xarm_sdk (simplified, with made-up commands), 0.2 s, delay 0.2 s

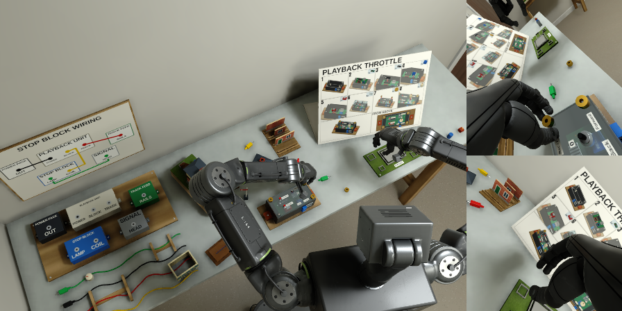R 499 -258 1002, 0 0 -100, 94 34 0, 24, tips 12 21 104, 20 58 106, 5 58 105, -8 34 56, -18 33 50. L 446 13 929, -1 2 -100, -47 88 2, 18, tips 13 -24 105, 21 -54 105, 5 -54 105, -9 -36 50, -19 -34 44. Base. Camera -136 378 2256, 48 -10 -87, -17 -99 2
right.set_servo_cartesian([499.3, -258.0, 1001.8, 180.0, -0.1, 109.7])
right.set_gripper_position(257)
right.move_thumb(12.4, 20.9, 103.9)
right.move_index(19.7, 57.9, 105.5)
right.move_middle(5.3, 57.8, 105.1)
right.move_ring(-8.1, 33.9, 55.8)
right.move_little(-17.7, 33.3, 49.6)
left.set_servo_cartesian([445.5, 12.9, 929.2, 178.7, 0.0, -152.1])
left.set_gripper_position(188)
left.move_thumb(13.0, -23.9, 104.7)
left.move_index(20.6, -54.3, 104.9)
left.move_middle(4.9, -54.2, 105.0)
left.move_ring(-8.6, -35.6, 49.8)
left.move_little(-18.5, -34.4, 44.0)
base.move(0.0, 0.0, 0.0)

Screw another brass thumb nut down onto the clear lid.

right.set_servo_cartesian([499.6, -256.7, 1002.0, 179.9, 0.0, 109.7])
right.set_gripper_position(260)
right.move_thumb(12.2, 21.0, 104.0)
right.move_middle(5.3, 57.3, 105.3)
right.move_ring(-8.1, 33.9, 55.2)
right.move_little(-17.5, 33.3, 49.7)
left.set_servo_cartesian([447.4, 11.8, 930.2, 179.2, -0.2, -105.1])
left.set_gripper_position(189)
left.move_thumb(13.2, -23.1, 104.8)
left.move_index(19.9, -54.9, 104.9)
left.move_middle(4.9, -54.6, 105.0)
left.move_ring(-8.6, -34.1, 54.9)
left.move_little(-17.5, -33.4, 49.0)
base.move(-0.1, 0.0, 0.0)
